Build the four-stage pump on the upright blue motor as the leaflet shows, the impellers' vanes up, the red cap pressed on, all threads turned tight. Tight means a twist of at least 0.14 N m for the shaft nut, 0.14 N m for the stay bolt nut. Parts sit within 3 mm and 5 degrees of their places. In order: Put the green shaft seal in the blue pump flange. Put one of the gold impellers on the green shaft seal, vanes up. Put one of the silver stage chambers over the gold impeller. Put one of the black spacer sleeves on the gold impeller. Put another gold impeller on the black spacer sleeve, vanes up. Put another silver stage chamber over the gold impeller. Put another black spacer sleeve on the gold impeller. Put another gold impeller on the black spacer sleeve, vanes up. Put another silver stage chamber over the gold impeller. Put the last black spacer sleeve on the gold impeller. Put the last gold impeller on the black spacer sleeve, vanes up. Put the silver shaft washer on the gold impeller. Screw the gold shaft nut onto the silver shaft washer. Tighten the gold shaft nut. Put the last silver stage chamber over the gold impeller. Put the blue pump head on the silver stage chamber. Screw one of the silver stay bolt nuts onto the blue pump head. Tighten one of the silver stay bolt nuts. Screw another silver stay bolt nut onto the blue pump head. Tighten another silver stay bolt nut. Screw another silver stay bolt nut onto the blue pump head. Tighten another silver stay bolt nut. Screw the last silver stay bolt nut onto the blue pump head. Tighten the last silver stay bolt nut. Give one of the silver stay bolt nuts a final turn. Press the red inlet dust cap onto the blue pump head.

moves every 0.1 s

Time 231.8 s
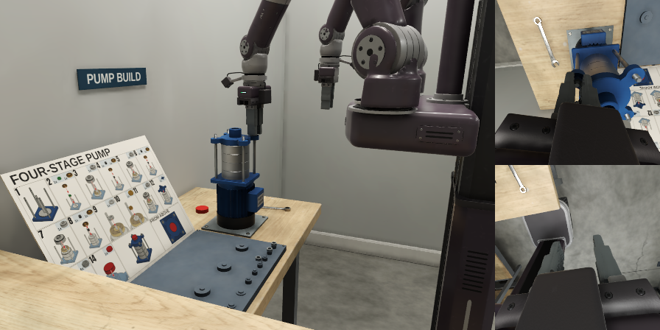C514 R568537575500600500537500593045e593420546 L506547520500600500439500421012e536440483

L500500499500499500510
L500500499500499500508
L500500499500496500500
L501499499500487500500
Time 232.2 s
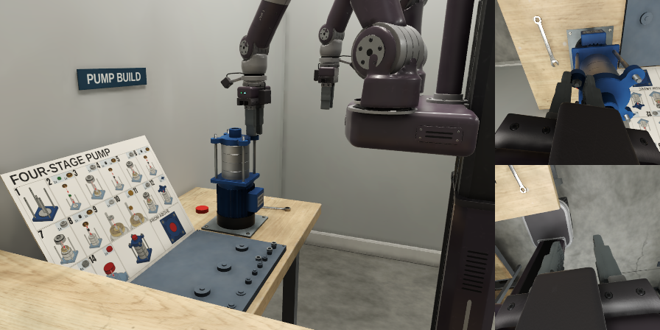C514 R568537575500600500537500593045e593420546 L506547520500600500441500419020e536440483

L501499499500476500500
L501499499500462500500
L501499499500451500500
L500499499500445501500
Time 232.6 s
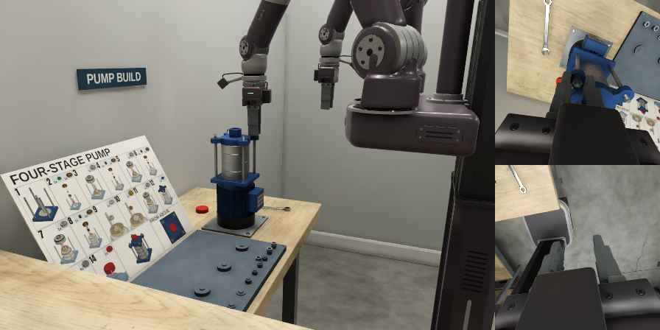C514 R568537575500600500537500593045e593420546 L506547520500600500480500402020e536440483

L500499498499444501500
L501499498499444500500
L501499499500444500500
L501499499500444500500
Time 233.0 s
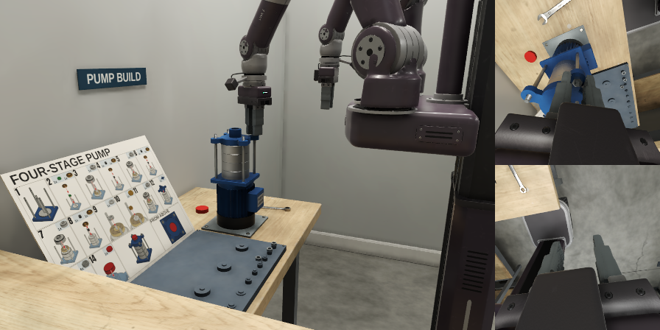C514 R568537575500600500537500593045e593420546 L506547520500600500567500426020e536440483

L501499499500444500500
L501499499499444500500
L501499499499444500500
L500499499500444500500
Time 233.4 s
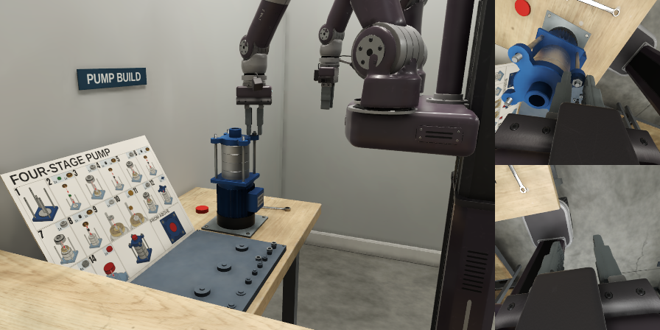C514 R568537575500600500537500593045e593420546 L506547520500600500600500500020e536440483

L500500499500444501500
L501500498499444500500
L501499498500444500500
L501499499500444500500
